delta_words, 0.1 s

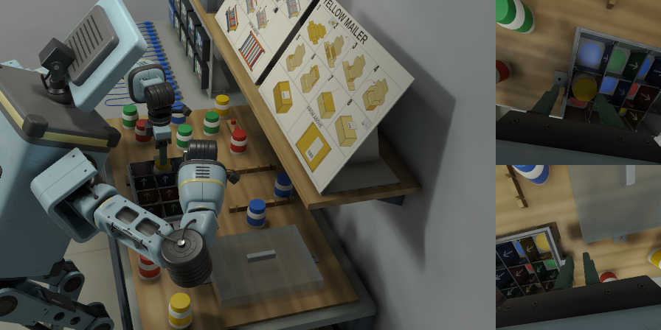R -46 1077 1135, 0 100 0, 29 0 -96, 18. L -183 1094 1416, 0 100 2, 29 1 -96, 68. Base. Camera 1208, 5 62 78, 100 -8 0

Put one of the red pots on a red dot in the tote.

R right 0 L left 14 up 9 away 33 B500500500
